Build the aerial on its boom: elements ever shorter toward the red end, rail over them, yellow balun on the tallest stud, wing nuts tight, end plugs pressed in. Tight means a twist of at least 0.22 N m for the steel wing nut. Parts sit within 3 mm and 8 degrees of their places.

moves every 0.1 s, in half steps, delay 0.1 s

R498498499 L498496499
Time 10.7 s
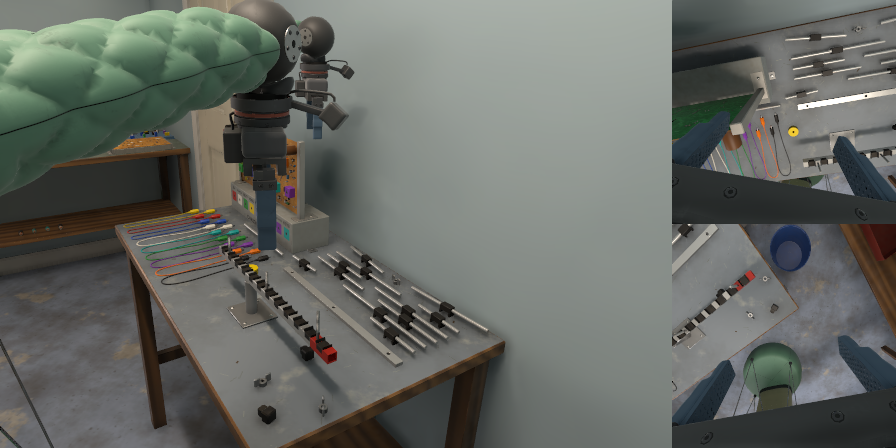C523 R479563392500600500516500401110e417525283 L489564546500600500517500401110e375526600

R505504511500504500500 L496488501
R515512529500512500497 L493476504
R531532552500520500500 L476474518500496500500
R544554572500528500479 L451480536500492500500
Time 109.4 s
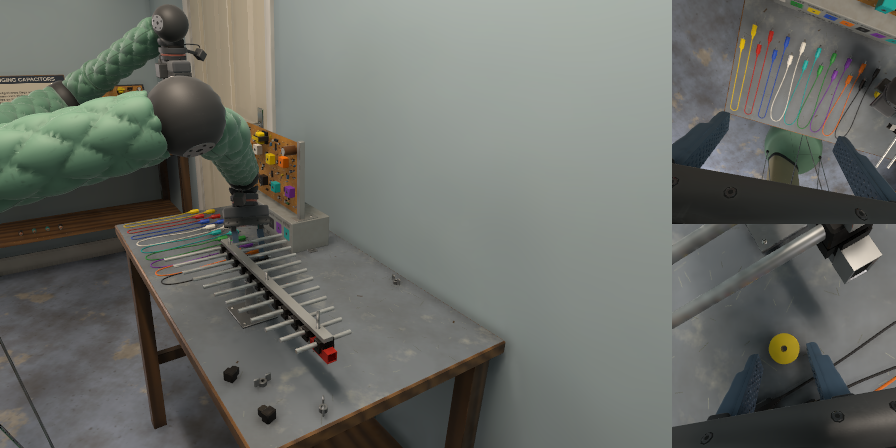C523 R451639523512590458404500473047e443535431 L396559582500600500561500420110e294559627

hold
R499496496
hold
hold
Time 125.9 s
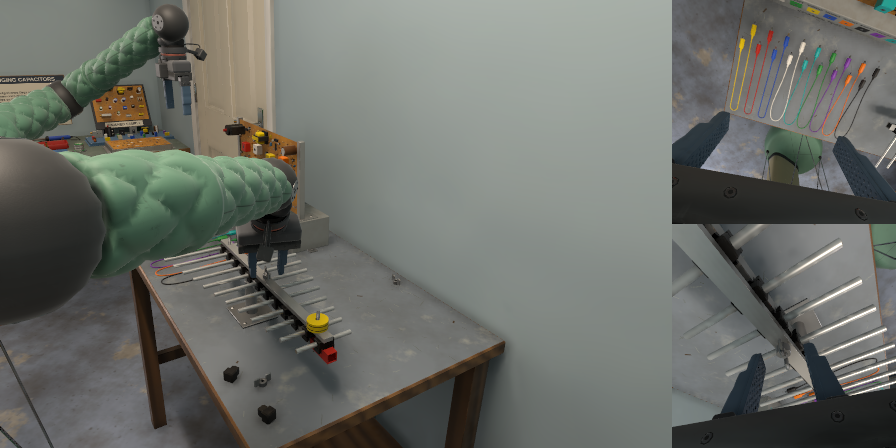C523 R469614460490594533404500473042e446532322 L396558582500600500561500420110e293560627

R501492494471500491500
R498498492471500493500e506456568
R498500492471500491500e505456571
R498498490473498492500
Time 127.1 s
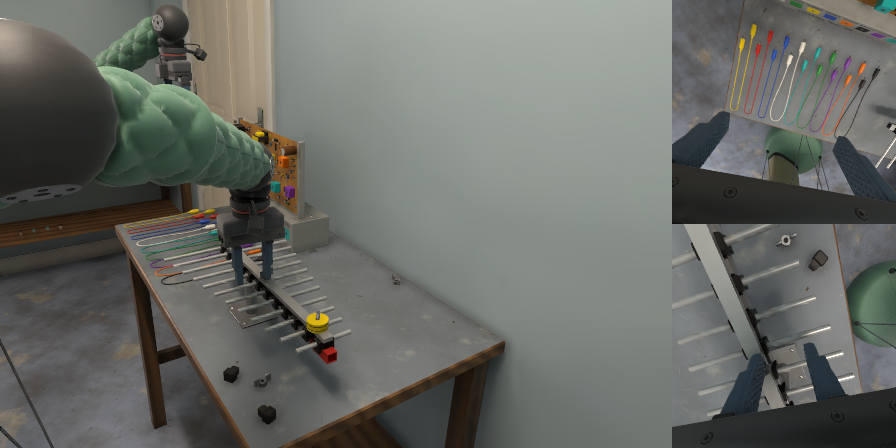C523 R464614451500600500413500451042e444518333 L396559582500600500561500420110e293560627

R483498525500478500500e513504536
R493498529500478500500e515510536
R506498523500478502500e513514530
R518498514500480502500e512516524
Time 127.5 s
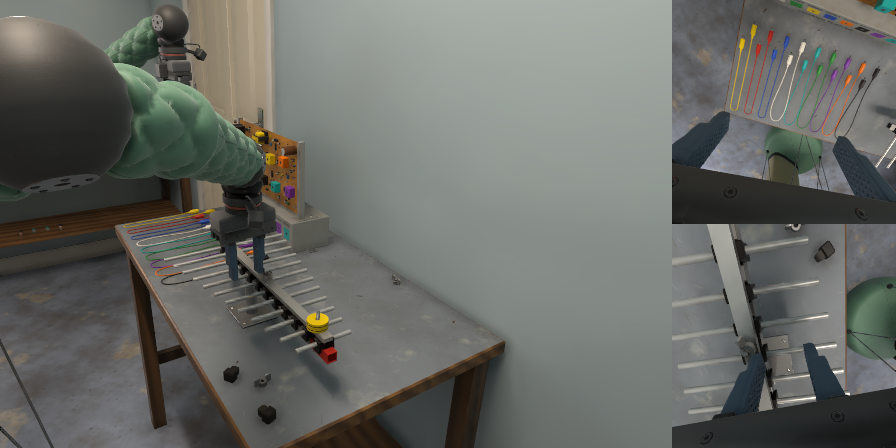C523 R461614457501600500422500438042e446518338 L396558582500600500561500420110e293560627

R528498506502478500500
R532498494502478500500
R533498482502478500500
R530498472500480500500
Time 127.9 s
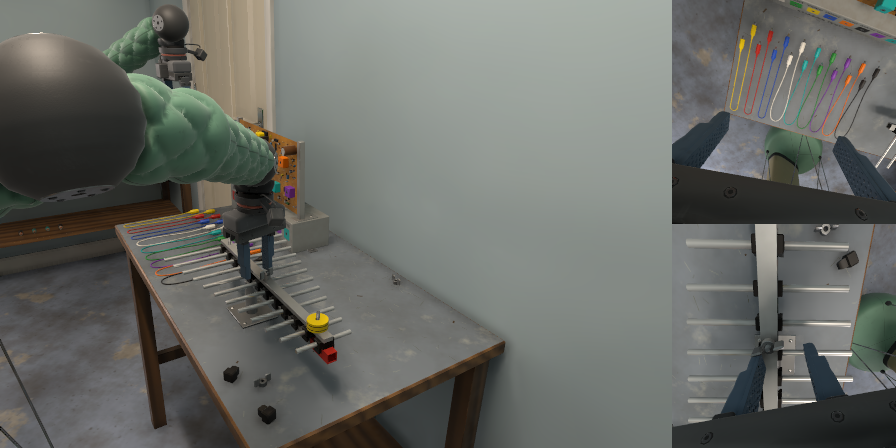C523 R466614458500600500433500426041e447520339 L397559582500600500561500420110e294560627

R523498466500480498500
R512498466500478498500
R499498471500478500500
R488498476500480500500
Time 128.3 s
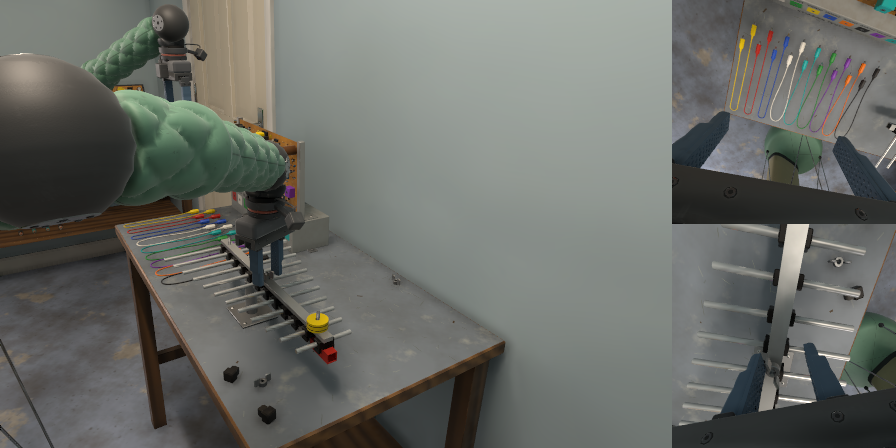C523 R471614452500600500446500416042e447523333 L397559582500600500561500420110e294560627

R477496483500480500500
R469496493500478500500e501500504
R468496504500478500500
R470496513500480500500
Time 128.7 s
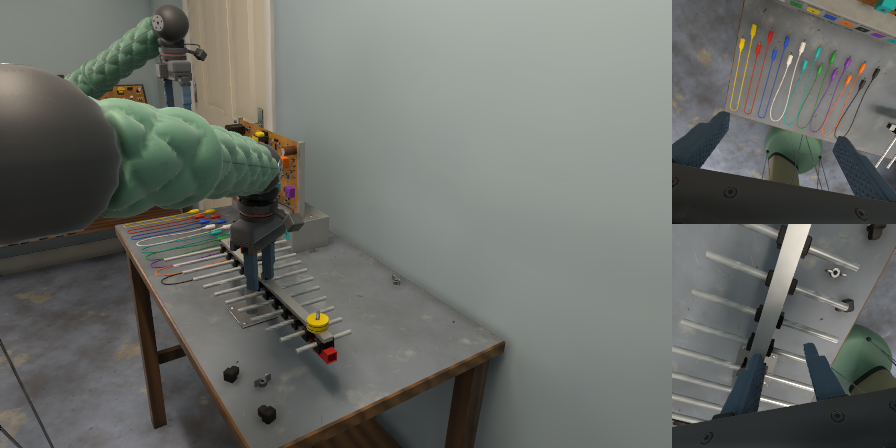C523 R467614449500600500460500408042e445524329 L397559582500600500561500420110e293560627

R480498521500478500500
R493498522500478500500
R507498521500480500500
R517498521500478500500
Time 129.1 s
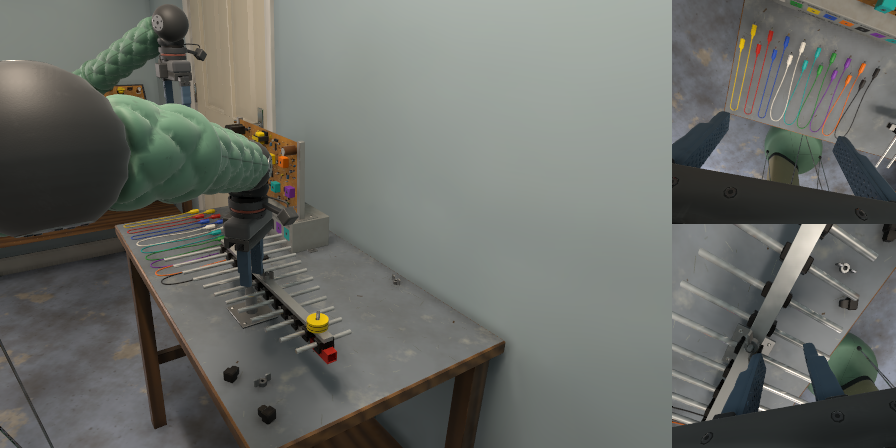C523 R464614453500600500475500403041e447524332 L396559582500600500561500420110e294560627

R528498514500478500500
R536498504500478500500
R540498494502480500500e507516504
R536498485502480500500e504512501
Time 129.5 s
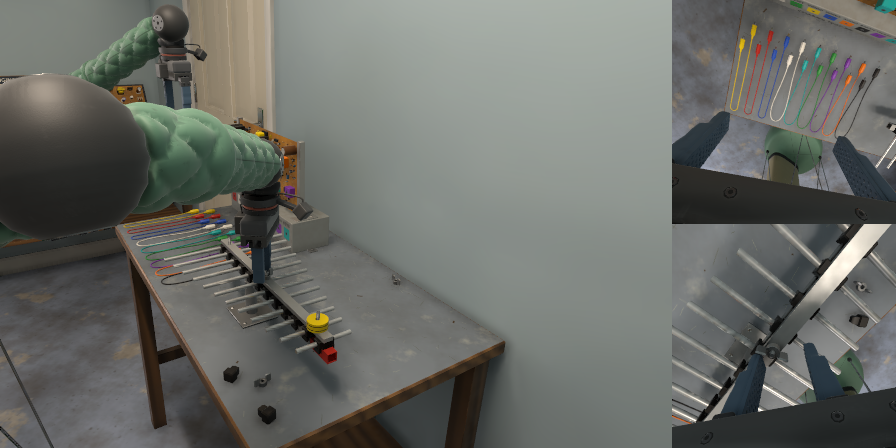C523 R469614456500600499492499400042e449526335 L396559582500600500561500420110e294560627

R525498477500478500500
R514496474500478500500
R502496473500480500500
R490498474500480498500
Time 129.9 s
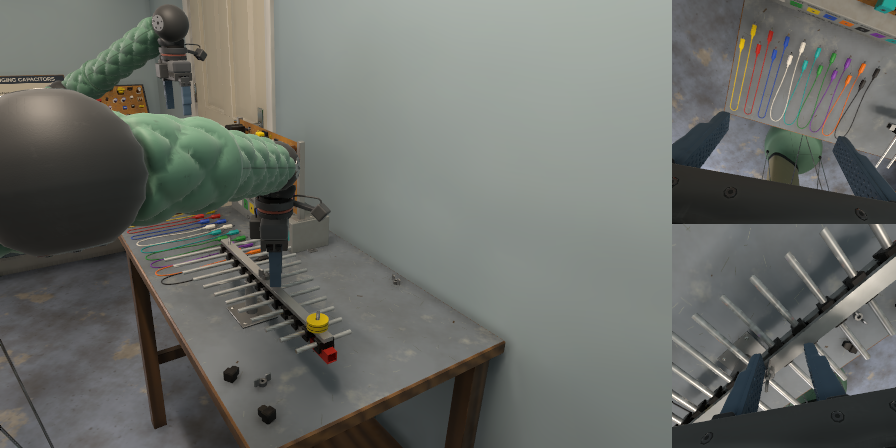C523 R475614453500600500508500400042e448528332 L396559582500600500561500420110e293560627

R476498479500478498500
R470498485500478500500
R468498495500478500500
R470498505500478500500
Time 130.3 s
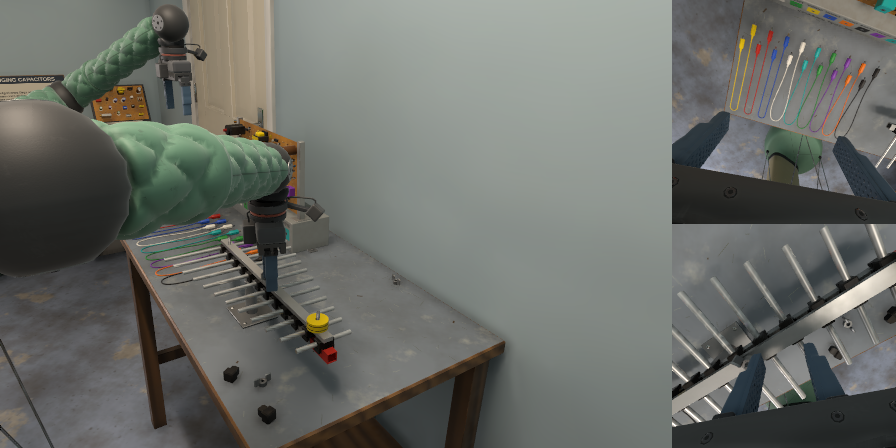C523 R472614449500600500524500403042e447529328 L397559582500600500561500420110e293560627

R479498517498478500500e510502526
R491498523500480500500e512504532
R505498528500478502500e515510536
R515498527500478502500
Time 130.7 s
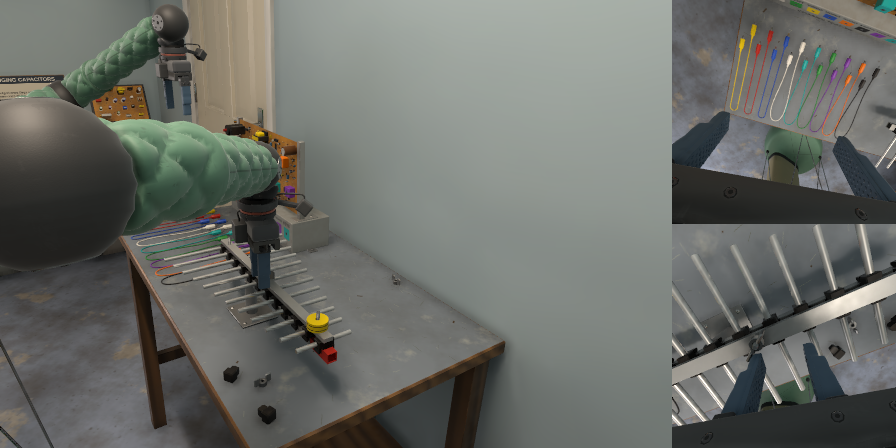C523 R468614452501600500539500408041e448529330 L397559582500600500561500420110e293560627

R526498524500480500500
R531494519502482500500
R521484509502488500500
R500480500
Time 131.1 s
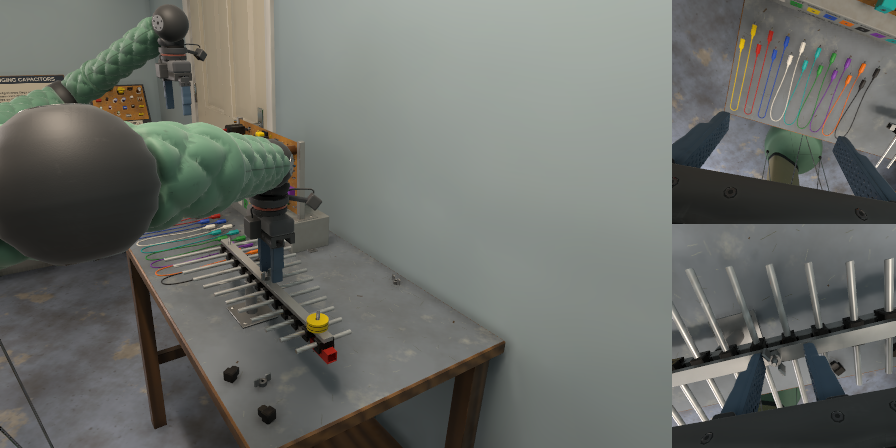C523 R473614457500600500554500416042e450531336 L396559582500600500561500420110e293560627

R482482500
R472490505
R481494505
hold
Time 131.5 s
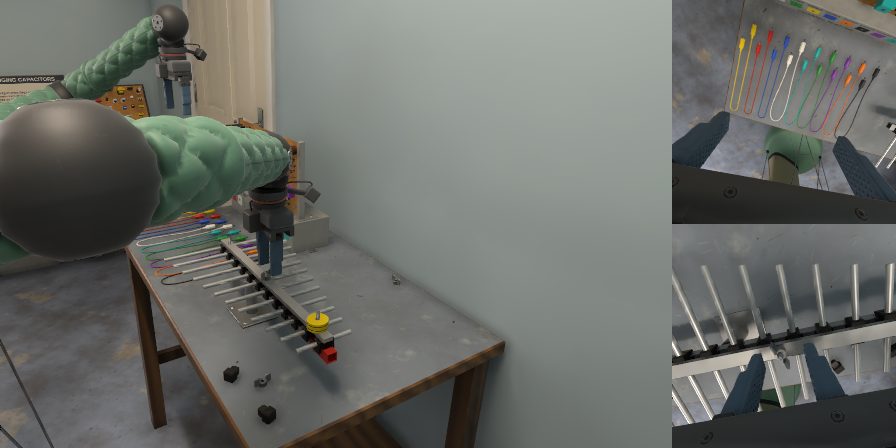C523 R471611458500600500555500417042e450530336 L396558582500600500561500420110e293560627

hold
hold
R497498497
hold
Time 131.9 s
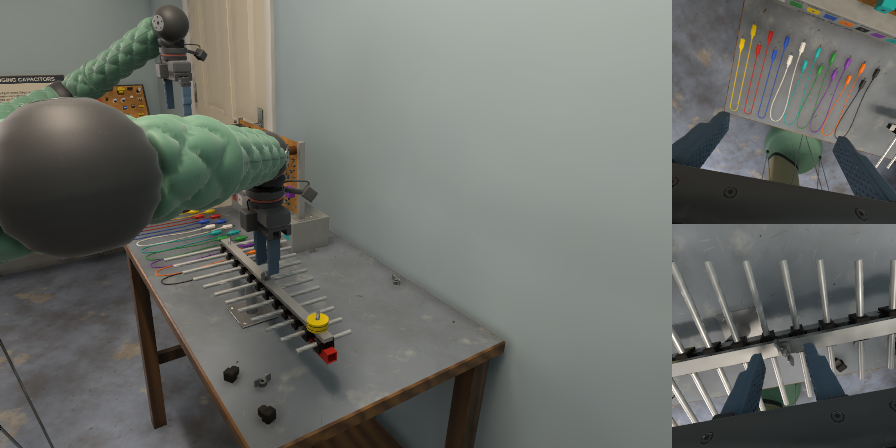C523 R470611459500600500555500417042e450530336 L397559582500600500561500420110e293559627

hold
R497496497
hold
hold
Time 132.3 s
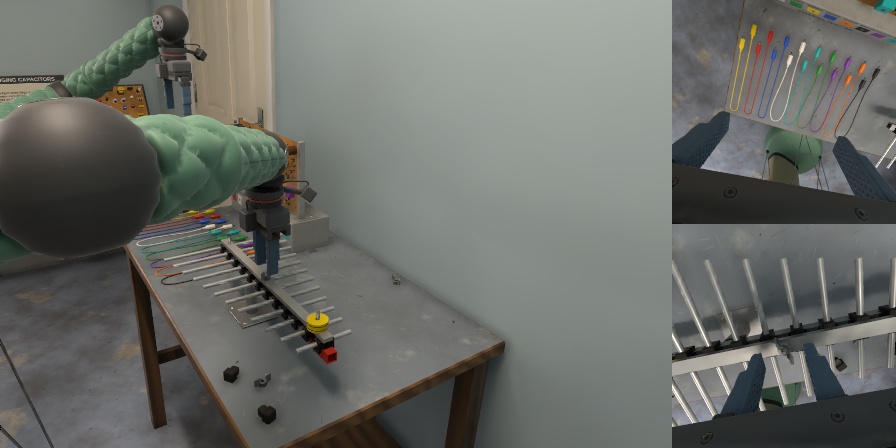C523 R470611459500600500555500417042e450530336 L396559582500600500561500420110e293560627

R498500499
R500512498e506506515
R500522498
R500520498
R500516498
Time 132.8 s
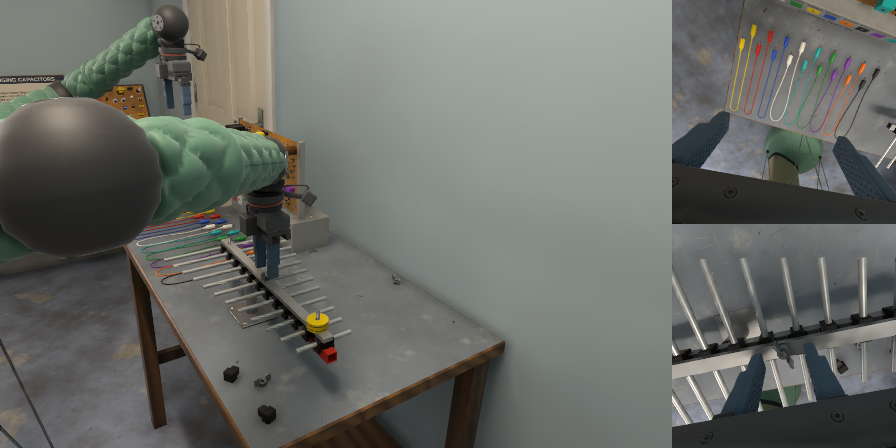C523 R470614459500600500555500417042e450530337 L396559582500600500561500420110e293559627

hold
R498500499
R498498499500500500460
R497498497500500500460
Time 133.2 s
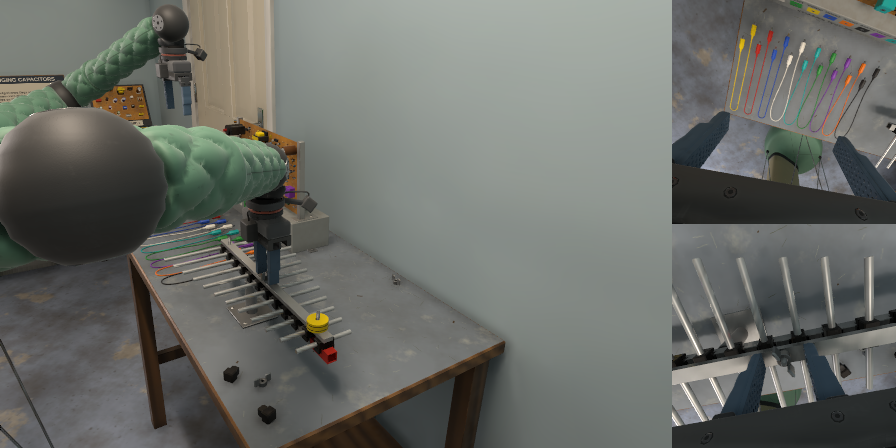C523 R470616459500600500555500417042e451531337 L397559582500600500561500420110e293559627

R499498496500500500464
hold
R500498498500508500500
R500498498500544500500
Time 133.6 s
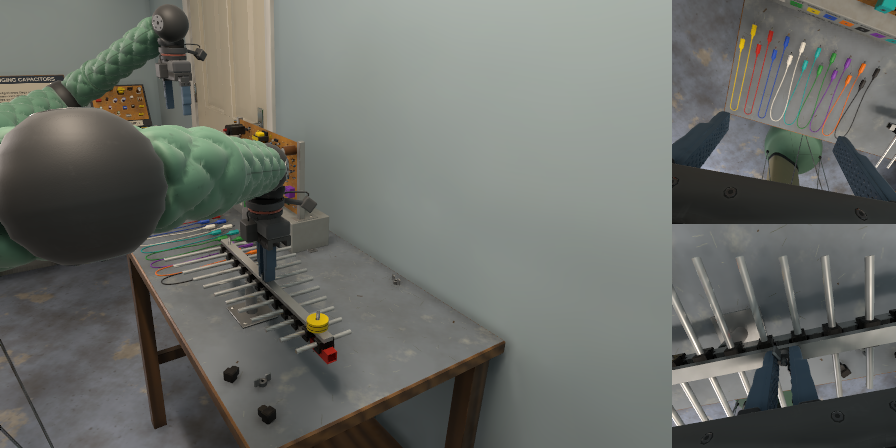C523 R470616459500600500555500417013e451532337 L396559582500600500561500420110e293559627

R500498498500582500500e499486515
R498498499500600500500
R498498499500604498500
R498498499500600500500e498478519
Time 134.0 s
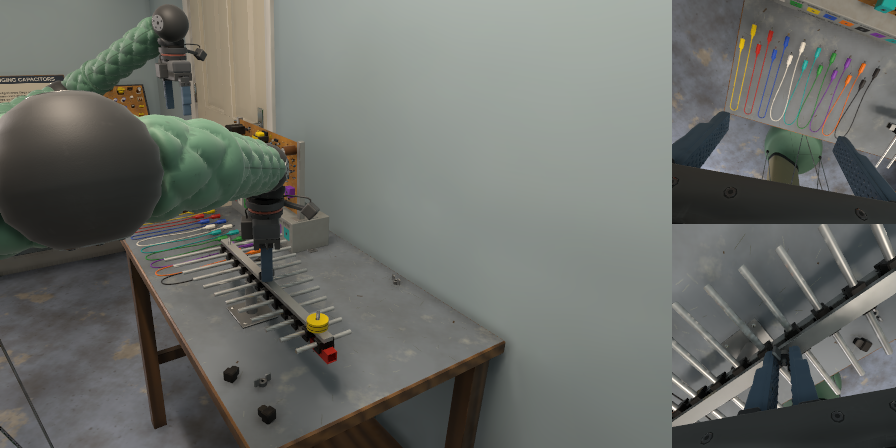C523 R470616459500600500506500400013e450528338 L396559582500600500561500420110e294560627

R498498499500602500500
R498498499500602500500
R498498499500604500500e496478519
R500498498500604500500
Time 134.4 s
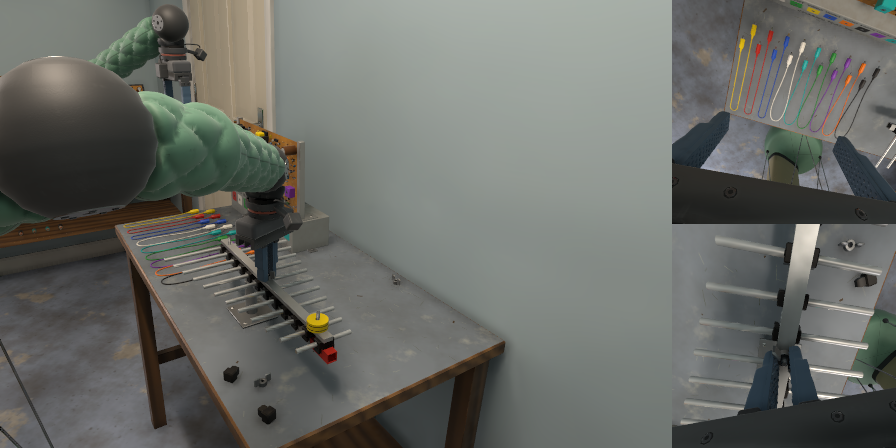C523 R470616459500600500435500424013e449523340 L396559582500600500561500420110e293560627

R500498498500606500500e495476522
R500498498500608498500
R500498498500602498500
R500498498500576500500e497480521
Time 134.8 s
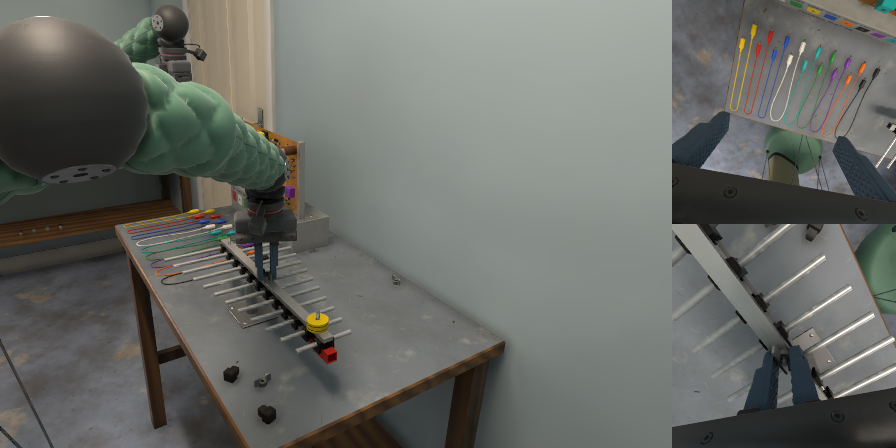C523 R470616459500600500400500498014e446515343 L396559582500600500561500420110e294560627

R500498498500548500500
R500498498500538498500
R500498498500500500500
hold
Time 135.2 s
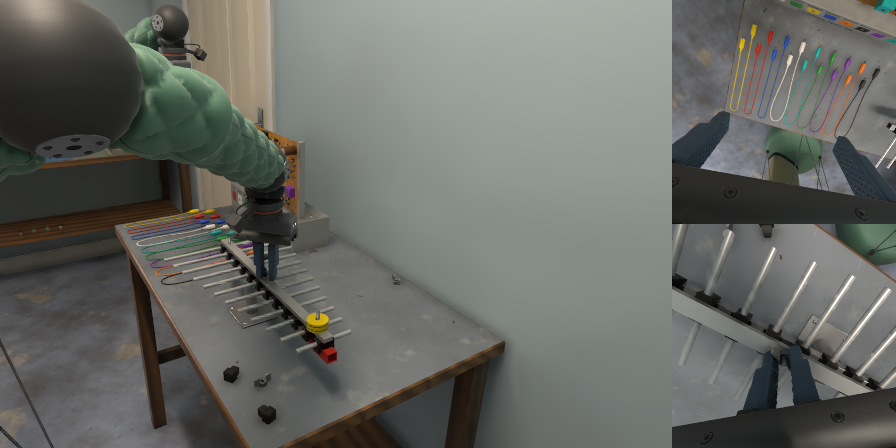C523 R470616459500600500404500527014e445513344 L396559582500600500561500420110e294560627

hold
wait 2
R500498498500502500517
hold
hold
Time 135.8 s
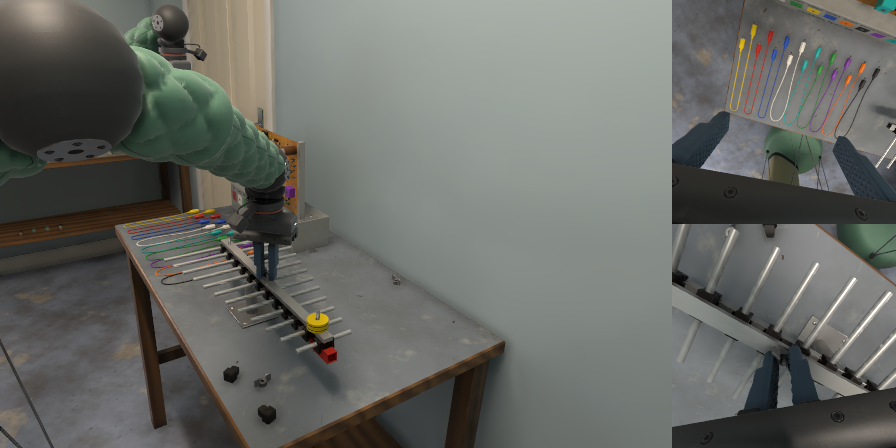C523 R470616459500600500402500522013e446513344 L396559582500600500561500420110e294560627

hold
R497496497
R497486495
R497470495
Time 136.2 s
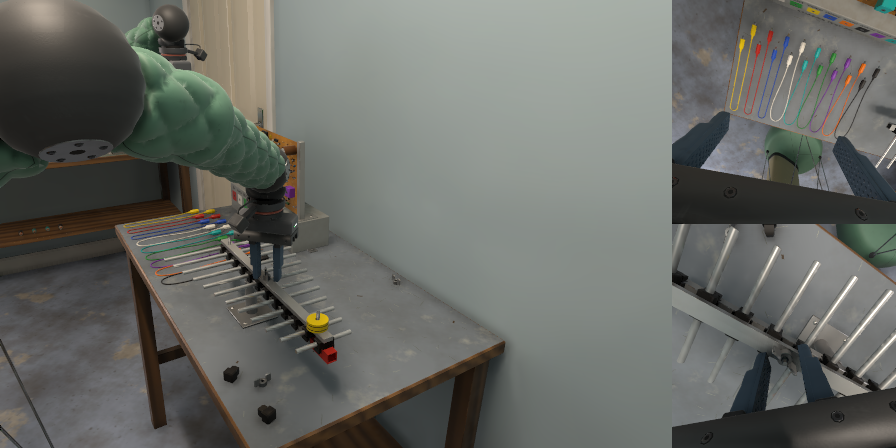C523 R470617459499600500403500523030e446513344 L397559582500600500561500420110e294560627

R498464476502502500500
R499466445504504499500e482490451
R497480418511516495500e471496414
R493496403523532492497e461510382
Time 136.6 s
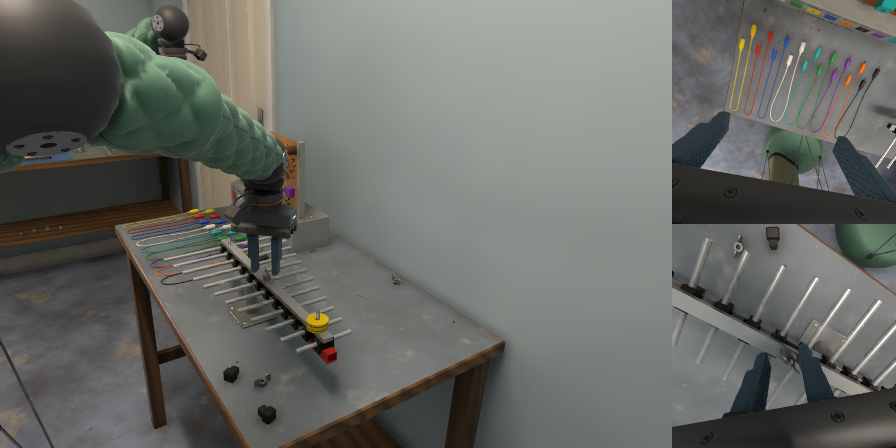C523 R470610453500600501403500525030e442511336 L397559582500600500561500420110e294560627

R486518400528542489500
R477536405528546487500
R471542414525544486500e460558384
R472542418522544482500e460576384
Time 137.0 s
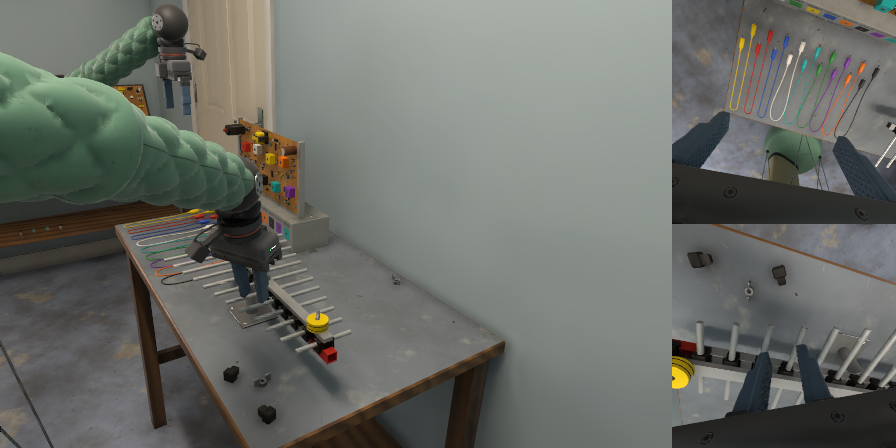C523 R467614432511598518414500551027e431514308 L396558581500600500561500420110e293560627

R487546429521540483500e467588405
R508552449519534483500e484598432
R525562475511524487500e508580473
R532570496505512495500e526548512
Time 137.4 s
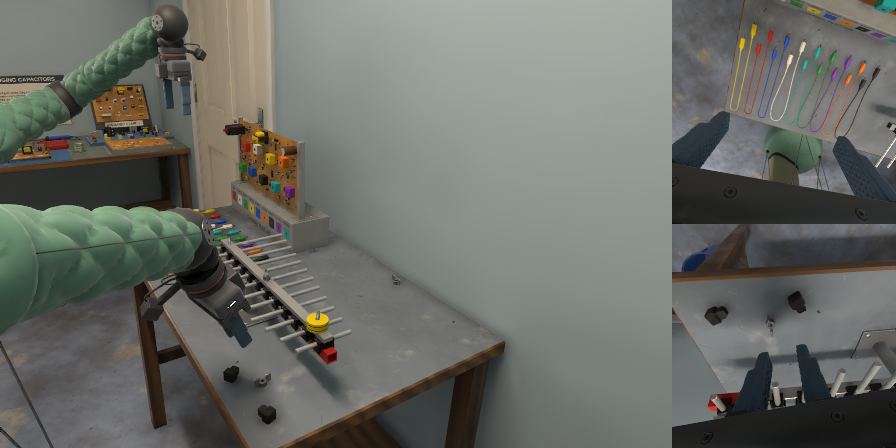C523 R464625418530591527433500574027e423532286 L396558582500600500561500421110e293560627

R527562508501504498500e531532527
R519544510e526524524
R507524504
hold
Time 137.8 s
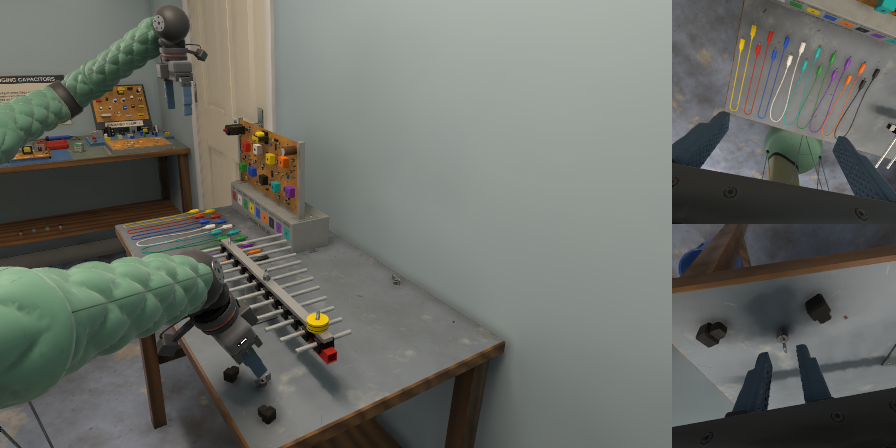C523 R471639418534590527438500578027e428541289 L397559582500600500561500420110e293560627

hold
hold
hold
hold
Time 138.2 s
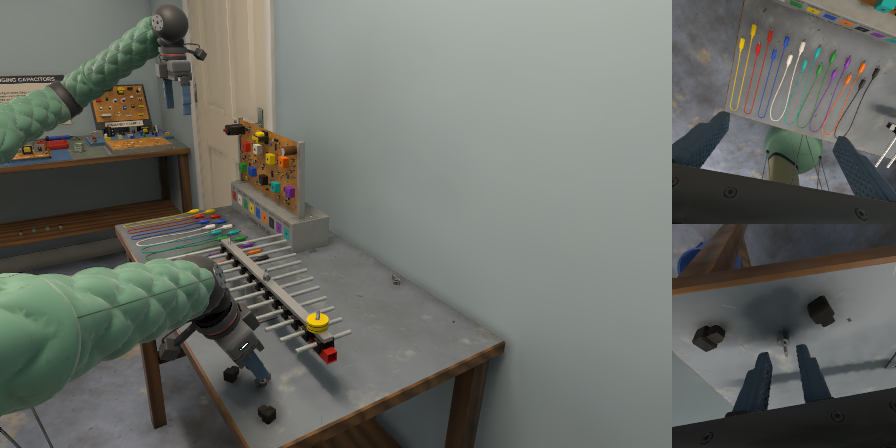C523 R470639418535590528438500578027e428541289 L396558582500600500561500420110e293560627

R500498498
R502498500
hold
hold
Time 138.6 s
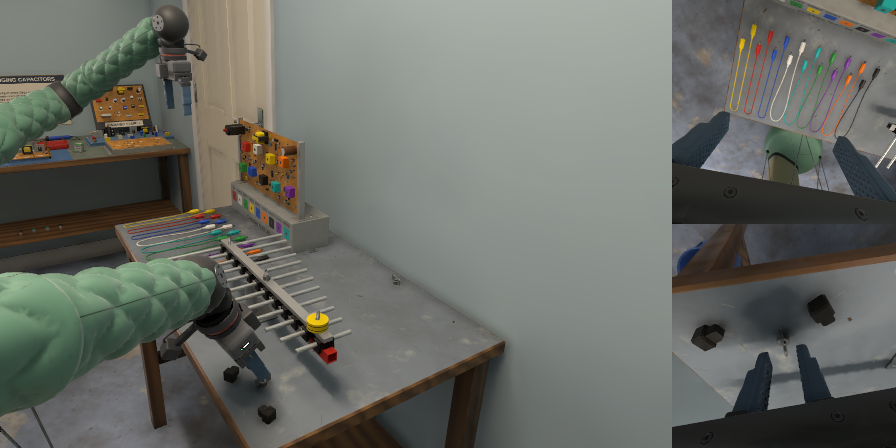C523 R471639419535590528438500578027e428541289 L396559582500600500561500420110e293560627

R498500499
R502516501
R508532506
R508530506
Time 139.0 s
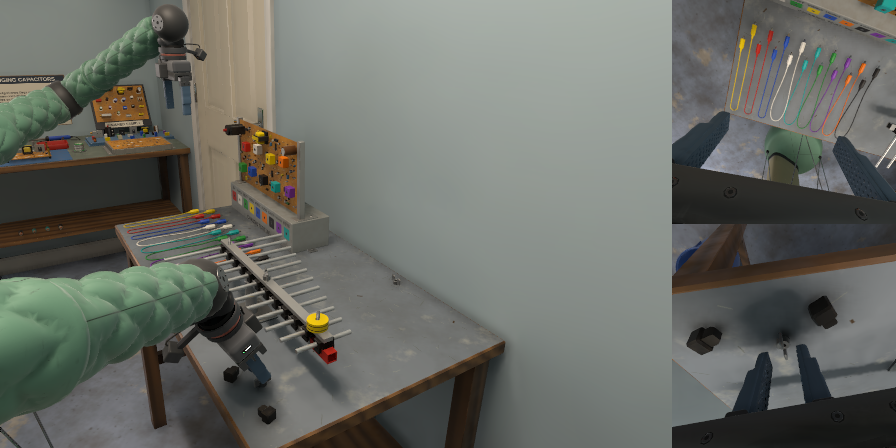C523 R471642419534590528437500578027e429542290 L396558582500600500561500420110e293560627

R505518505e517506519
R502508501
R500500498500500500473
hold
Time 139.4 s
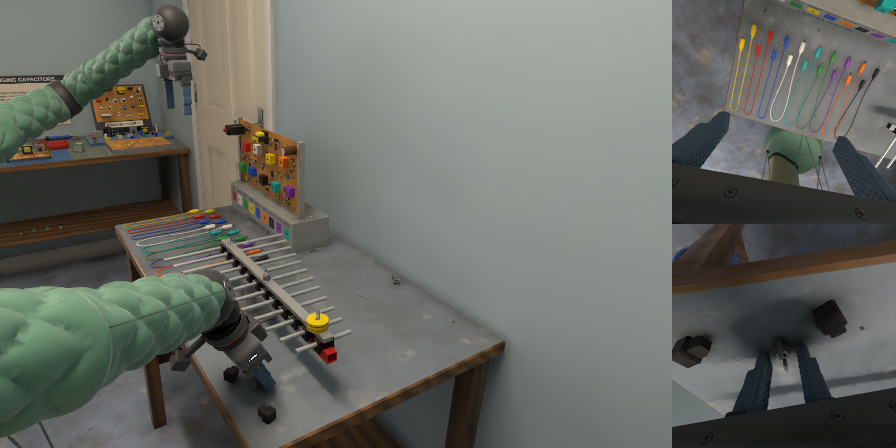C523 R473646420534590527437500578027e432544292 L396559582500600500561500420110e293559627

hold
hold
R497494497
R487472491
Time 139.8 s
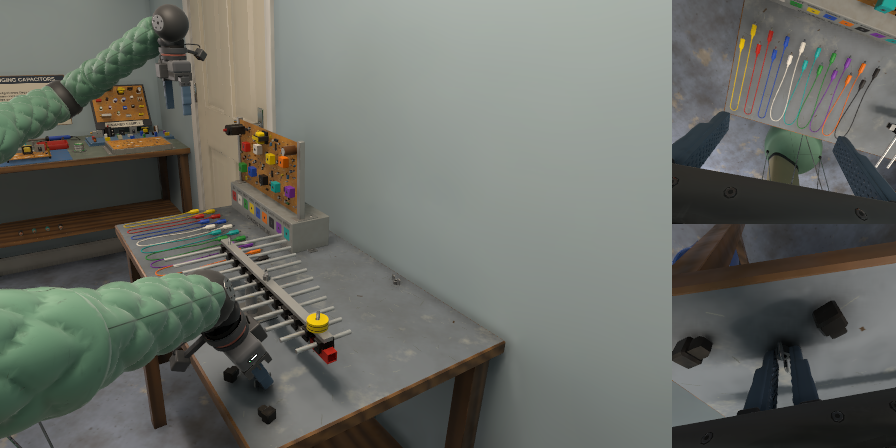C523 R473646420534590527437500578014e432544292 L396559582500600500561500420110e293559627

R478444485
R469416481e469460475
R460400487e468452479
R459402516e489450505
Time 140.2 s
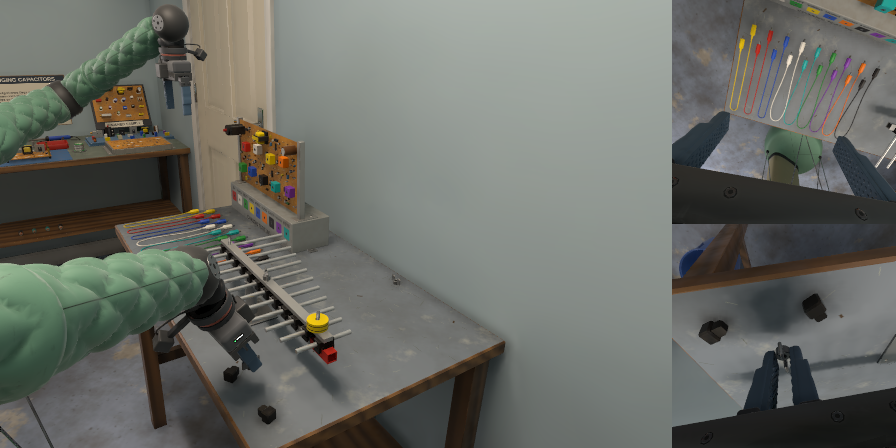C523 R468632417535590528437500578014e426539287 L396559581500600500561500420110e293560627

R458410549500498502500e513448538
R460426580500482502500e529448561
R464442597500464500500e538458573
R466458605500452500500e544472578
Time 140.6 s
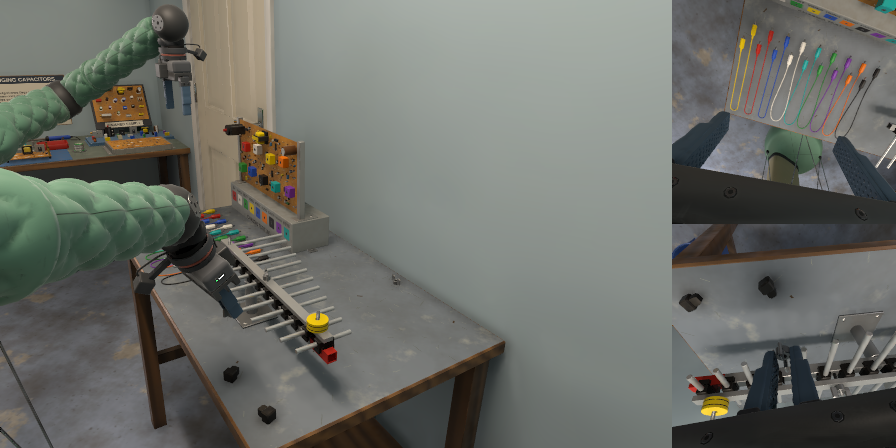C523 R458613434530590532427500569014e429525297 L397559582500600500561500420110e293560627

R467468609502444500500e546484581
R468474613502440500500e550494589
R471480612502442500500e552502595
R472486614502442500500e553512600
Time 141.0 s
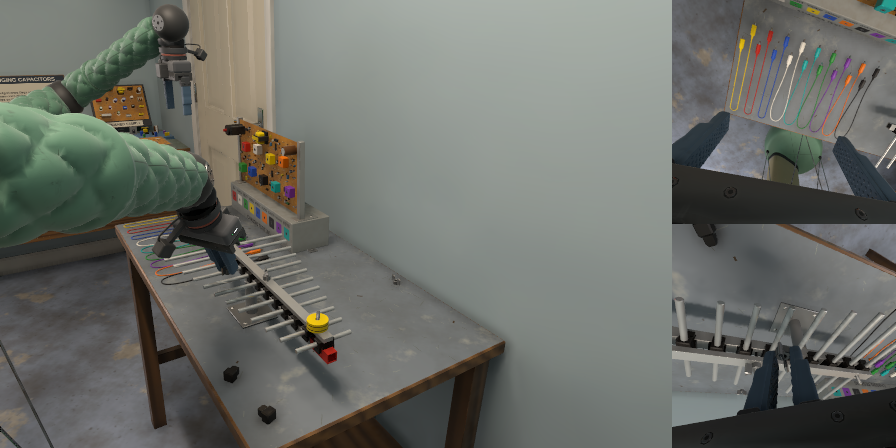C523 R452608455516590540407500537014e436522310 L397558582500600500561500420110e294560627

R474488613502442500500e552524603
R474492613502442500500e552540605
R474496613502442501500e551548615
R477502600502448500500
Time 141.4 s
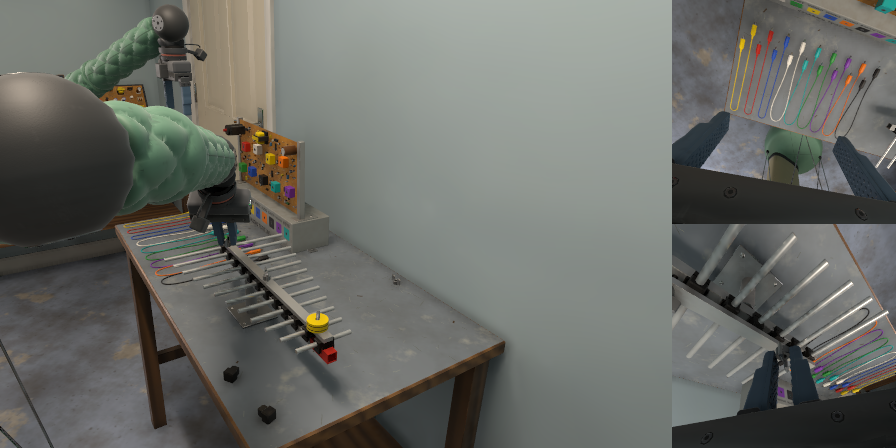C523 R447607481497590543400500493014e447525332 L396559582500600500561500420110e294560627

R480506587502454500500
R484510561502464500500
R490512535500476500500
R495506514
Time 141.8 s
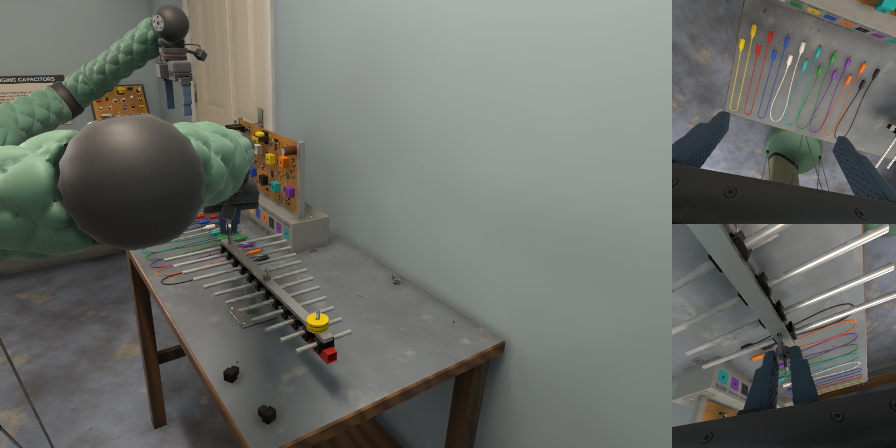C523 R444609499483590541407500462014e454535351 L397559582500600500561500420110e294560627

R497500503502498500500
R498498499
hold
hold
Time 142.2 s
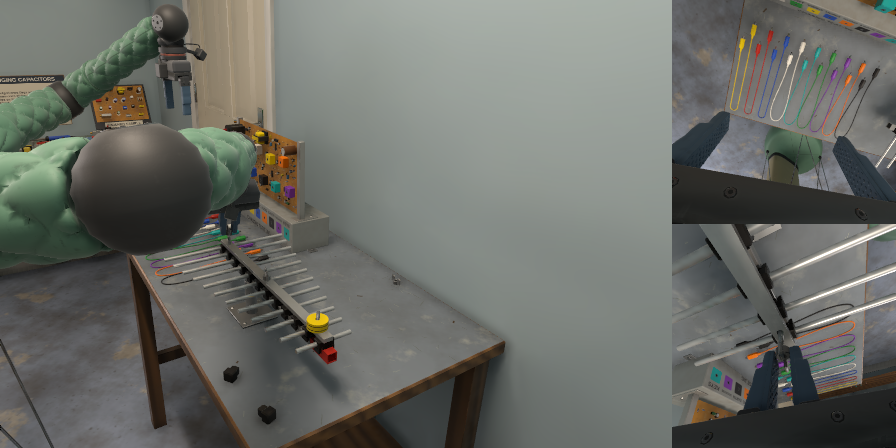C523 R443610500482590541408500460014e455537353 L396558582500600500561500420110e294560627

R499502496
R501506494
R501506494
R499506496
R498506499
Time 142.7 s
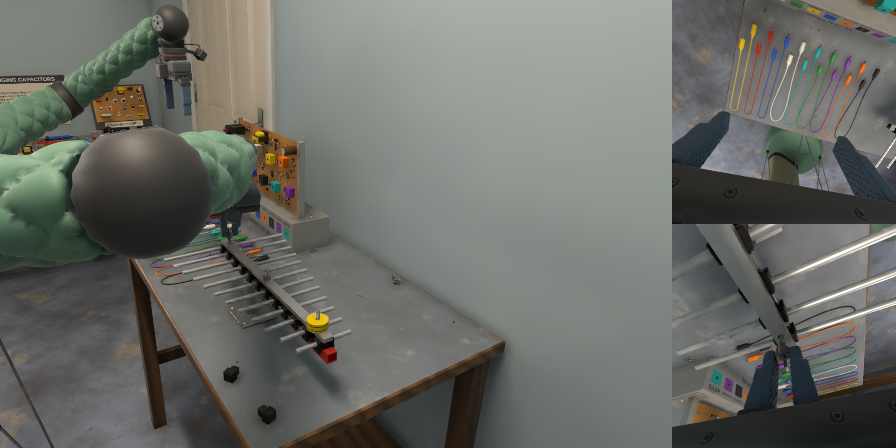C523 R444611499482590541408500460014e456538353 L396559582500600500561500420110e294560627

R498508499
R500508498
R500506498
R500506498
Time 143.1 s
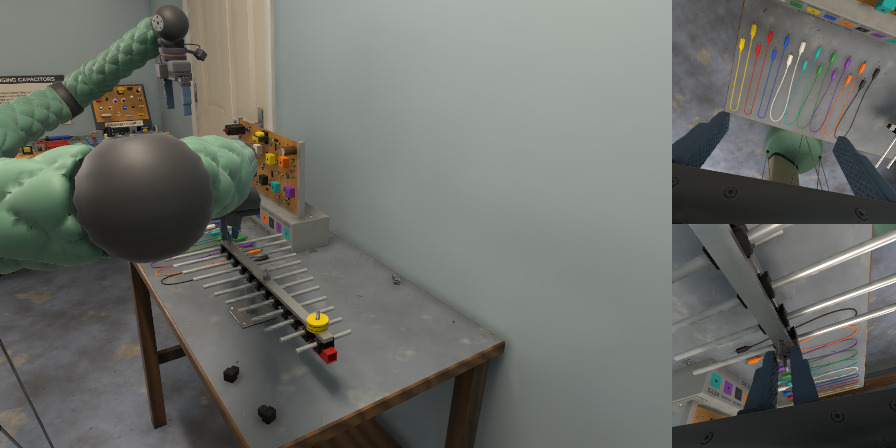C523 R444613500482590541408500460014e456539353 L396559582500600500561500420110e294560627

R500506498
hold
R500500498
hold
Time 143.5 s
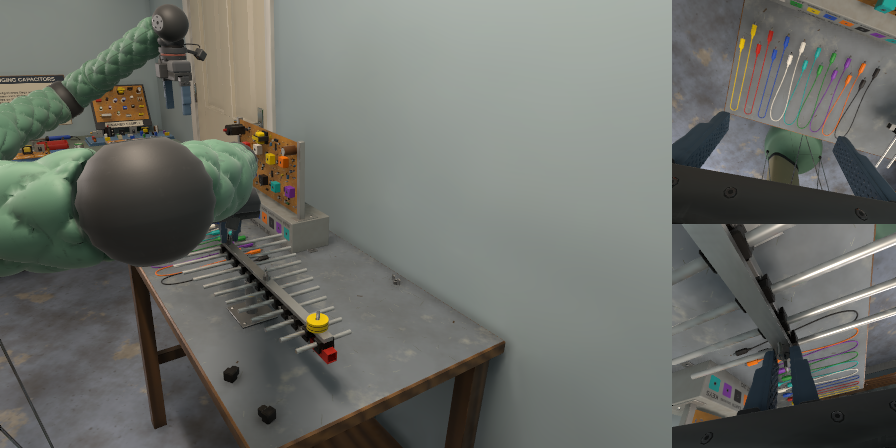C523 R443615500482590541408500460014e456540353 L396559582500600500561500420110e294560627

hold
R500498498
hold
hold
hold
R500498498500500500528
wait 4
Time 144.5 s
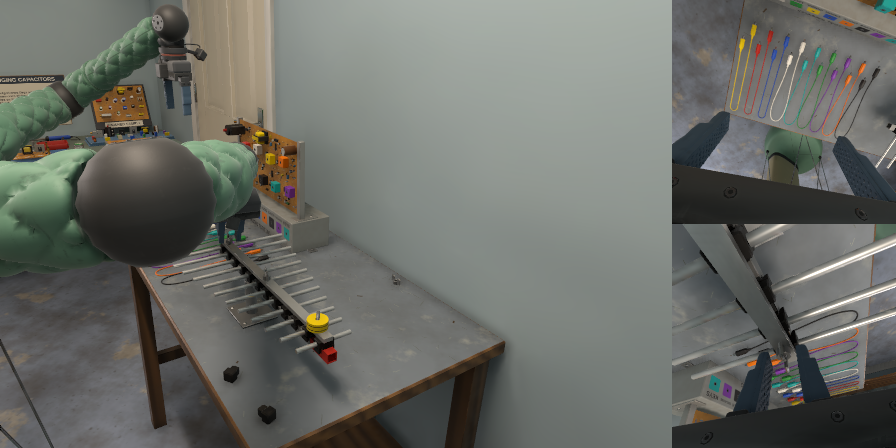C523 R444615500482590540408499460037e456540353 L397559582500600500561500420110e294560627

hold
R497494497495500497500
R499492496486500491500
R499490496477500489500
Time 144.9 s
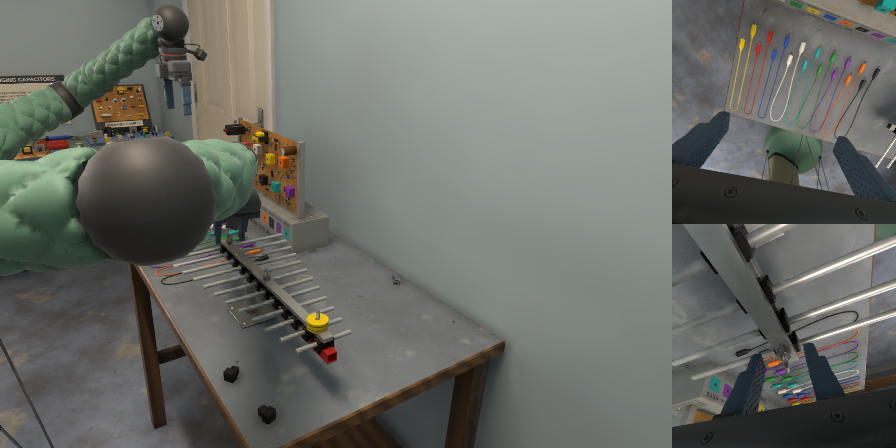C523 R444615499483591538408500460042e456536356 L396558582500600500561500420110e294560627

R499488496472502488500
R499490496472500486500
R499494496472500486500
R501498494472500488500
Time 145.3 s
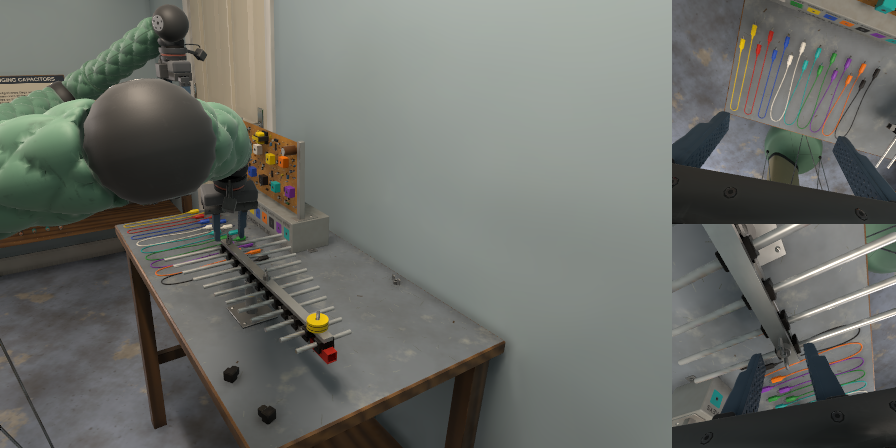C523 R444613499492598518408500460042e453525368 L396559582500600500561500420110e294560627

R501500494472500488500
R497500488477496489500e487470559
R491498469488486493500
R485498456498476499500
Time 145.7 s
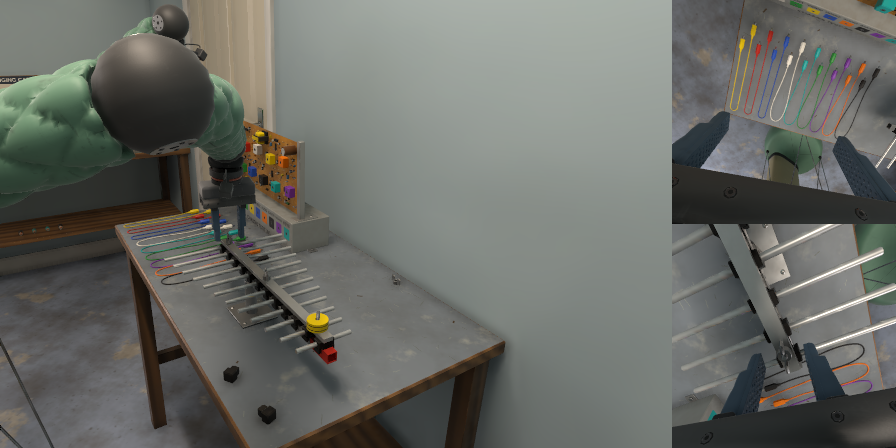C523 R444614498499600501409500459042e451519377 L397559582500600500561500420110e294559627

R486496458500474500500
R485496471500474500500
R478498487500472500500
R471498499500472500500
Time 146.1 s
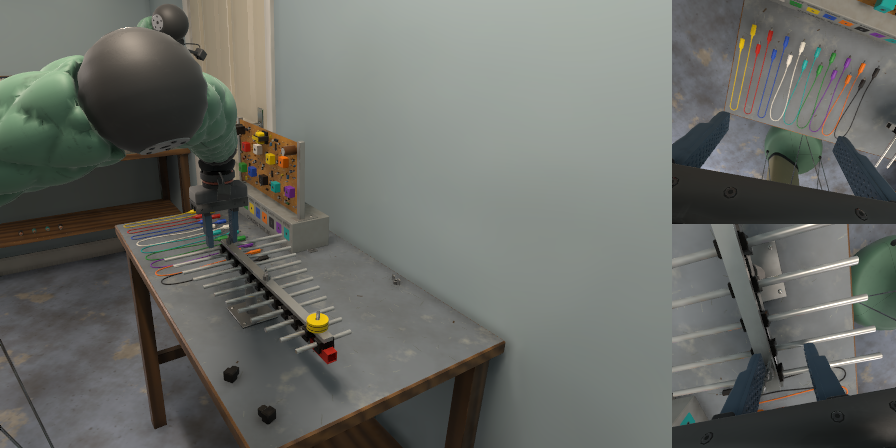C523 R441614490500600500418500443042e451519371 L397558581500600500561500420110e294559627

R471498509500472500500
R476498518500474500500e505514530
R483498525500474502500e505514536
R496498526500474502500
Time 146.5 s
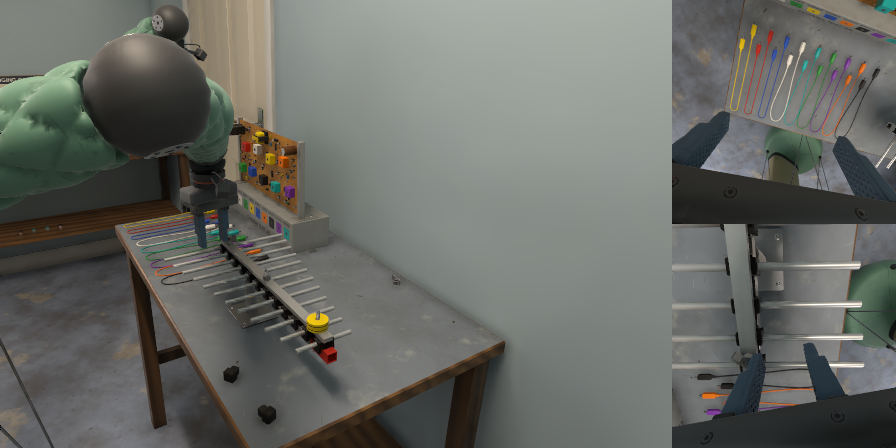C523 R436614493500600500433500426042e452520374 L396559582500600500561500420110e294560627

R511498520500472500500
R523498511502472500500
R532498503502474500500
R539498493502474500500
